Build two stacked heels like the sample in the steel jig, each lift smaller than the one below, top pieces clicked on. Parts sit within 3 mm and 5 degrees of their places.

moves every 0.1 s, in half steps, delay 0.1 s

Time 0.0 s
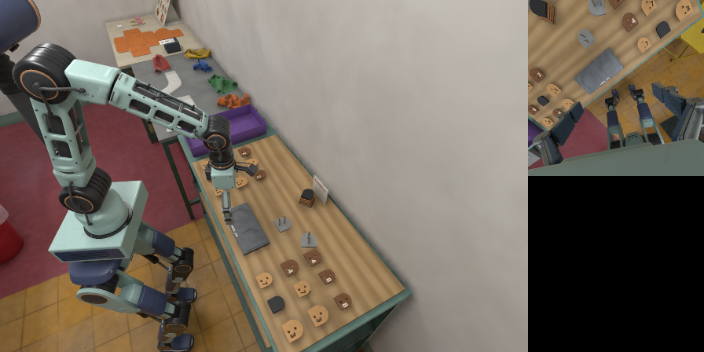C547 R466678389500600500505500400138e390566385

hold
B502498505
B506493517
B511486533
B516479548
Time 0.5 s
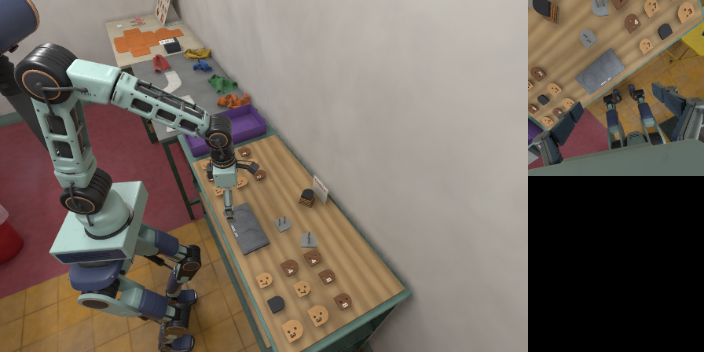C547 R469678392501600500511500401138e392566383

B521474559
B523472566
B524472568
B523473566
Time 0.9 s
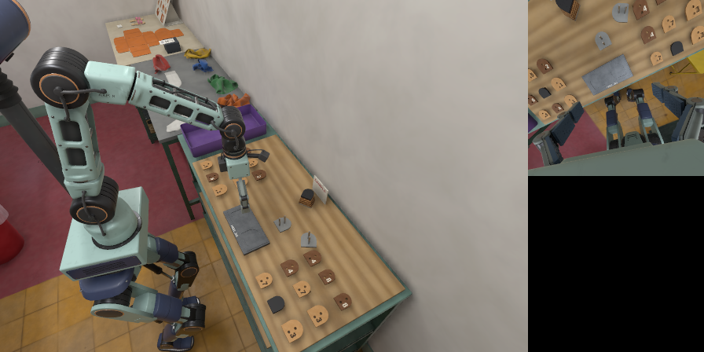C547 R476678402500600500530500405138e402566379

B521475558
B516480547
B511486534
B505493517
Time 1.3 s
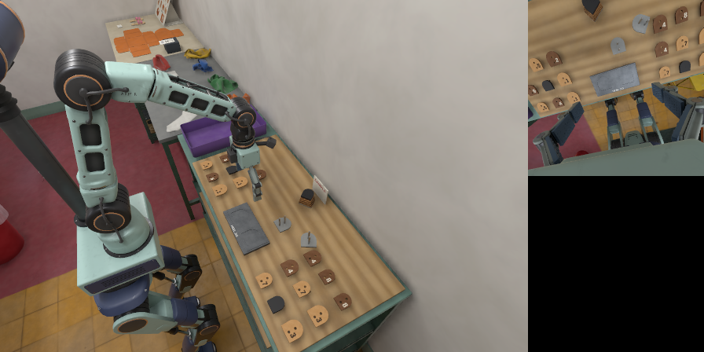C547 R480678410500600500544500410138e411566377

hold
hold
hold
hold
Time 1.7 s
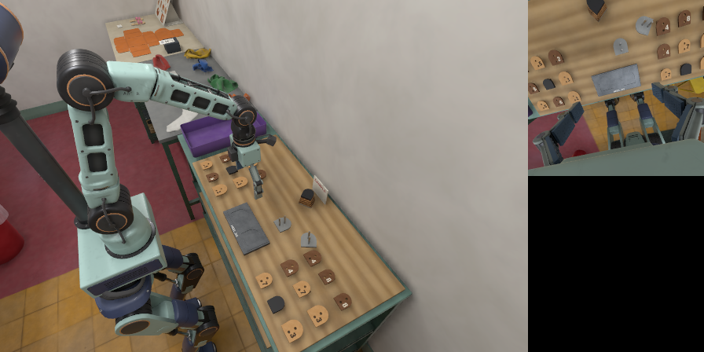C547 R480678411500600500544500410138e411566377

R501500498500500500460
R508500497500496500460
R518500495500490500460
R535502488500480500460
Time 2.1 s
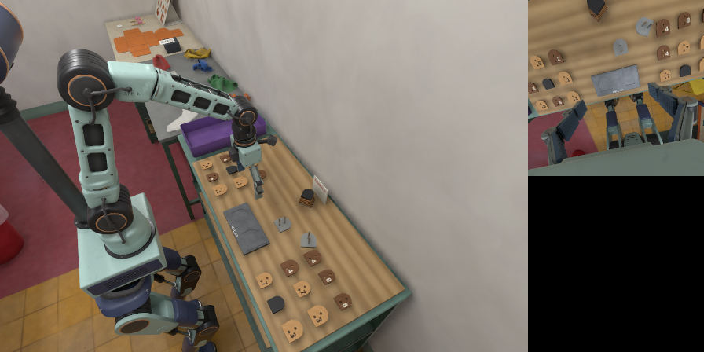C547 R482678410500600500548500412115e412566377

R550502483500472500460
R561508479500468500500
R565514477500466500500
R566524476500464500500
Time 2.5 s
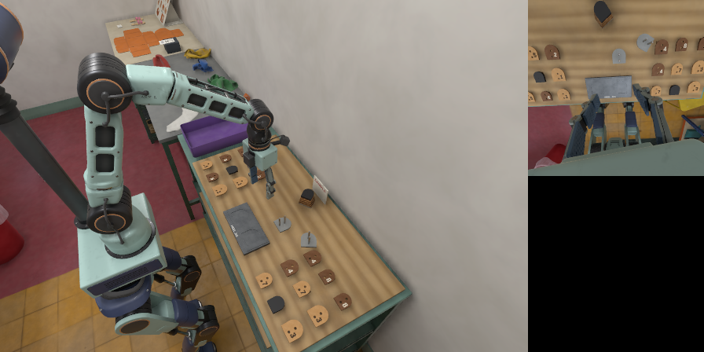C547 R495680406500600500567500426075e422570378

R566532476501464498500
R565544477500464497500
R558552479500466497500
R556564482500466500500
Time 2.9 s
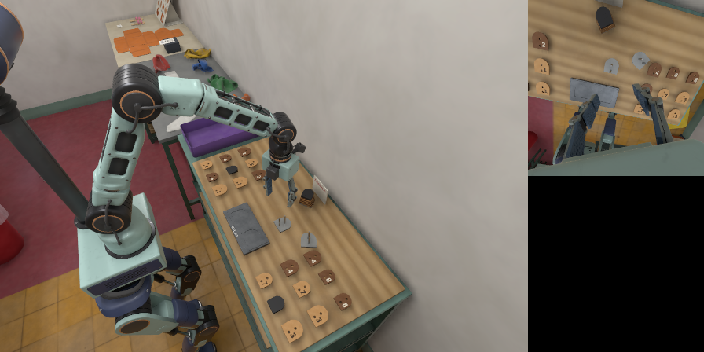C547 R509689401500600500585500447075e436577378

R557574481500466500500
R558582479500466497500
R558582479500468497500
R557578481501468498500
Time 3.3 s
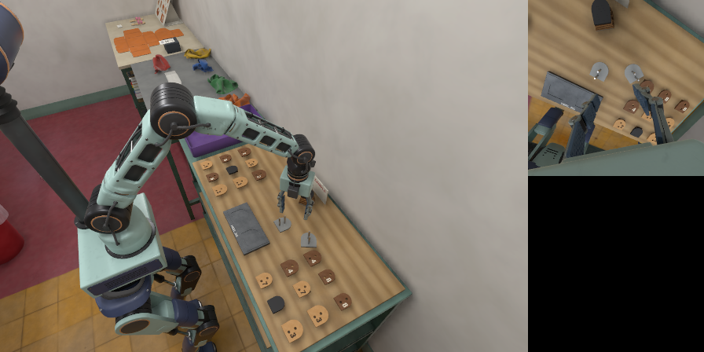C547 R522707397499600500596501471075e452589377

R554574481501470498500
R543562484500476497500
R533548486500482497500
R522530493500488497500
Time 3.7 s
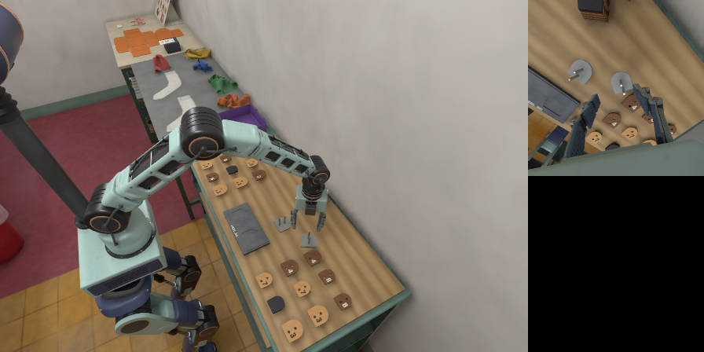C547 R531719393499600500599501488075e461599375

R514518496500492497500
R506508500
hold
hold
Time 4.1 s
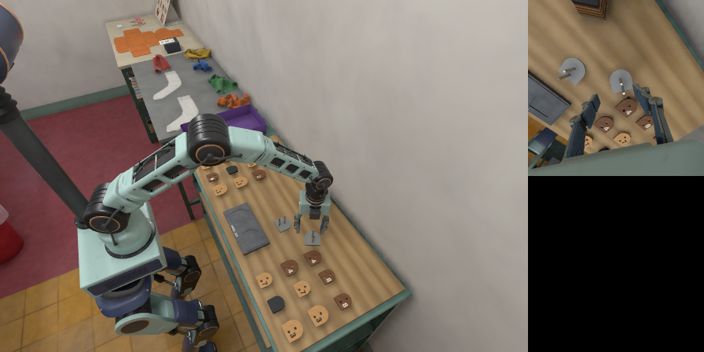C547 R533723393500600500600500493075e464603375

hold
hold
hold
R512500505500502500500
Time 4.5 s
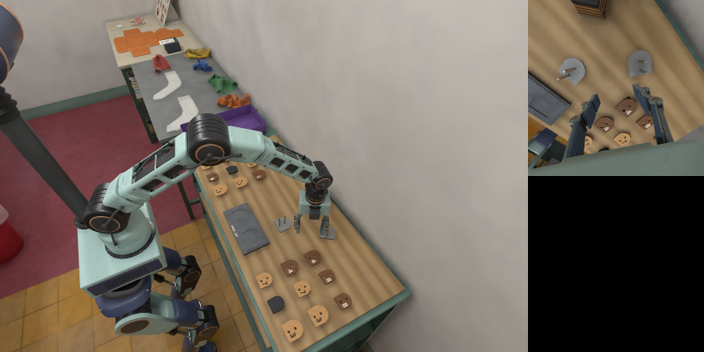C547 R533723393500600500600500493075e464603375

R529500512500504500500
R550500522500506500500
R564500527500510500500
R566502528500510500500
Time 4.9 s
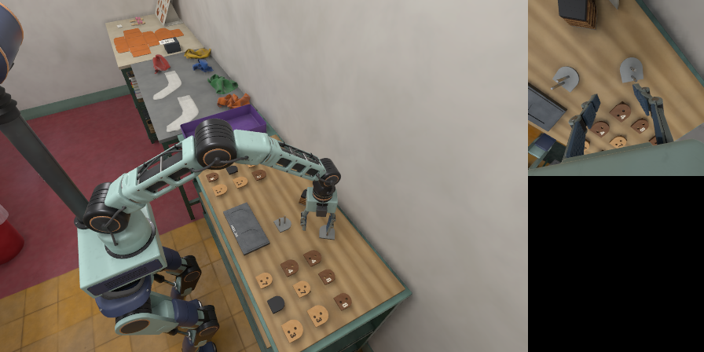C547 R543723397500600500599500488075e469611378

R554502523500508500500
R538500517501506498500
R522500511
hold
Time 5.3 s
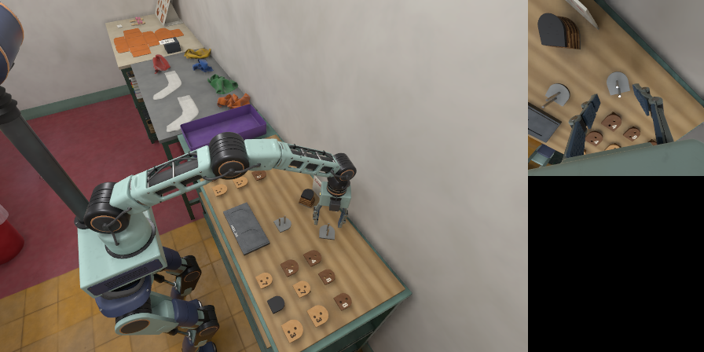C547 R552723401499600500599501484075e473622381

hold
hold
R501510498
R501524498
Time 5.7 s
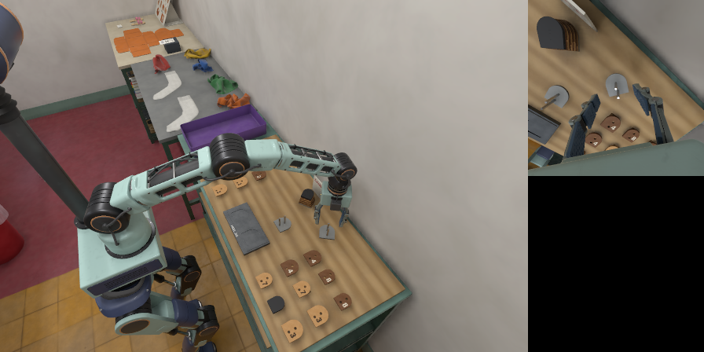C547 R552724401500600500599500484075e473622381

R501542498
R501554498500502500500
R501554498
R501542498
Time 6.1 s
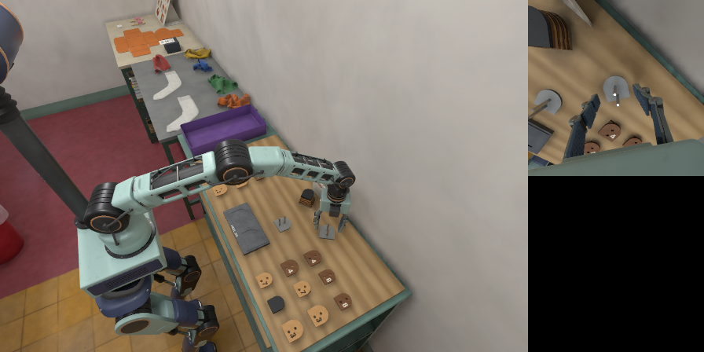C547 R552734401499600500598501483075e475629381

R500528500
R500518500
hold
hold
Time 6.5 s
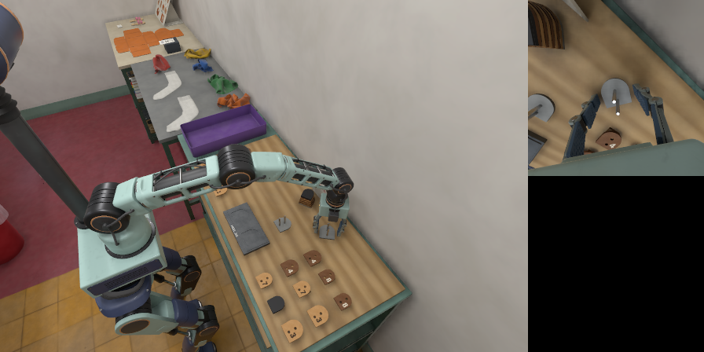C547 R553739401500600500598500483075e476631381

R500500500500500500472
hold
hold
hold
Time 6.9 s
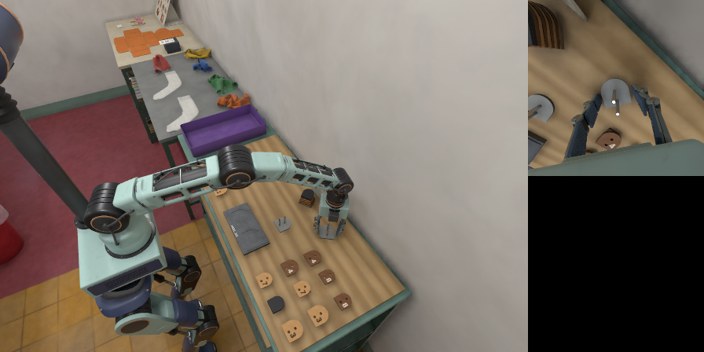C547 R553739401500600500598500483059e476631381

hold
hold
R500498500
R498486499
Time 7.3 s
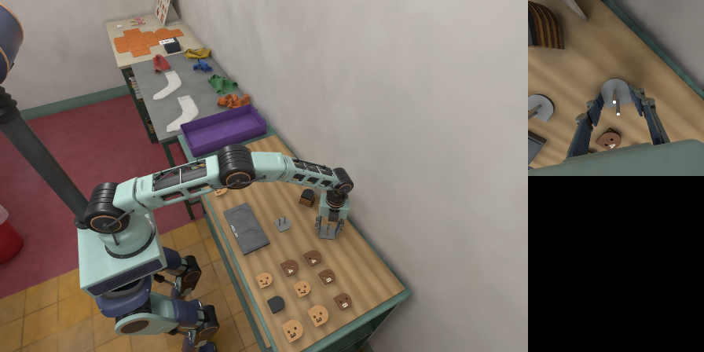C547 R552738401500600500598500483058e476631381

R494472500
R479460500500506500500
R457456497500514500500
R436458494500524500500
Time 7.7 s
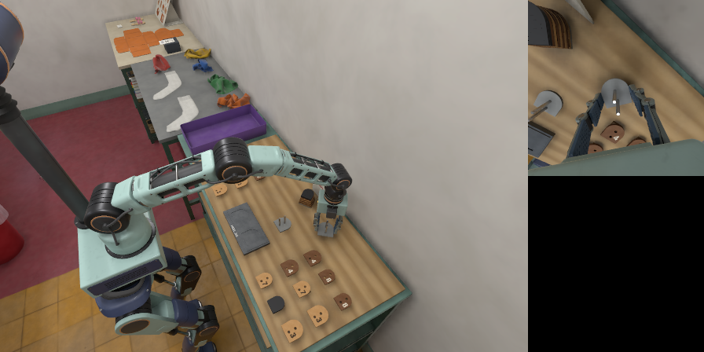C547 R548731400501600500598500478058e472620380

R420464494499532502500
R413468496499534502500
R412470497500534503500
R413474496500532503500
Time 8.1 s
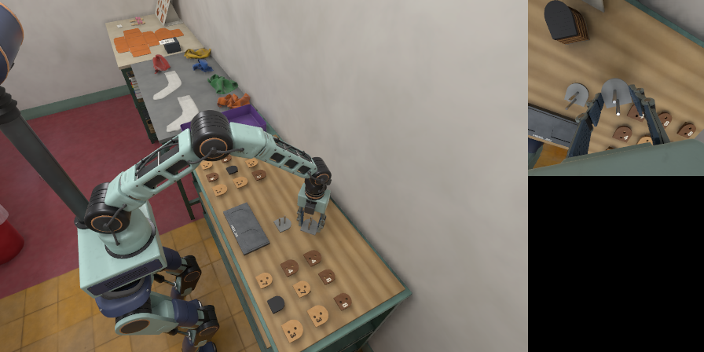C547 R529724399501600500589499454058e461600381

R417480494500530503500
R412490494500528503500
R406500495499526502500
R413508493499528502500
